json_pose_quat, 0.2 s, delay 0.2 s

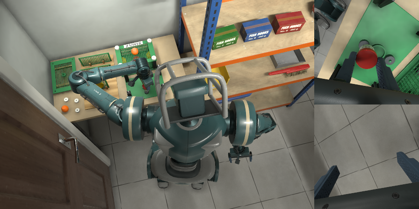R 56 -375 435, -29 -25 -92, -7 97 -24, 110. L 352 215 876, 0 0 -100, 83 56 0, 39. Base. Camera -317 44 2205, 39 7 -92, 6 -100 -5
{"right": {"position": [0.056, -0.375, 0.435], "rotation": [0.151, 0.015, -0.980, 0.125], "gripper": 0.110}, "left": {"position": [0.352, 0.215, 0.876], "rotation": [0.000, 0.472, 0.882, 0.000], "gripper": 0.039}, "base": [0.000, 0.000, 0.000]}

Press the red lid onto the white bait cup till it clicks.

{"left": {"gripper": 0.024}, "base": [0.000, -0.012, 0.027]}
